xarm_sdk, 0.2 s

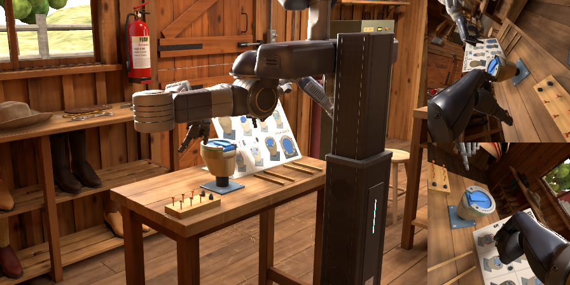R 404 -164 1012, 14 0 -99, 71 70 10, 0, tips 21 44 80, 18 48 125, 7 44 74, -10 40 66, -22 39 60. L 388 160 997, 40 -1 -92, -6 100 -3, 66, tips 15 8 124, 15 -103 125, 6 -44 74, -10 -40 66, -22 -39 59. Base. Camera -748 1137 1394, 71 -66 -25, -69 -73 -1
right.set_servo_cartesian([404.4, -164.3, 1012.3, 174.4, 5.6, 133.9])
right.set_gripper_position(0)
right.move_thumb(21.2, 44.3, 80.2)
right.move_index(17.6, 48.3, 124.7)
right.move_middle(6.6, 44.0, 74.0)
right.move_ring(-10.3, 40.0, 66.4)
right.move_little(-22.4, 38.8, 59.5)
left.set_servo_cartesian([387.5, 160.4, 996.7, -177.8, 23.7, -175.6])
left.set_gripper_position(589)
left.move_thumb(15.2, 8.1, 124.0)
left.move_index(15.4, -103.0, 124.6)
left.move_middle(6.4, -43.7, 74.0)
left.move_ring(-9.9, -40.2, 65.9)
left.move_little(-21.6, -39.1, 59.3)
base.move(0.0, 0.0, 0.0)

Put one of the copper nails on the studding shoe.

right.set_servo_cartesian([404.5, -164.1, 1012.3, 174.4, 5.6, 133.9])
right.move_thumb(21.1, 44.2, 80.2)
right.move_index(17.6, 48.1, 125.0)
right.move_middle(6.6, 44.0, 73.9)
right.move_ring(-10.4, 40.0, 66.3)
right.move_little(-22.2, 38.8, 59.3)
left.set_servo_cartesian([381.9, 163.6, 987.3, -177.7, 22.4, -175.7])
left.set_gripper_position(452)
left.move_thumb(15.2, -3.2, 124.6)
left.move_index(15.4, -91.0, 125.5)
left.move_middle(6.4, -43.8, 73.8)
left.move_ring(-9.9, -40.1, 65.5)
left.move_little(-21.5, -39.1, 58.8)
base.move(-0.2, 0.0, 0.0)
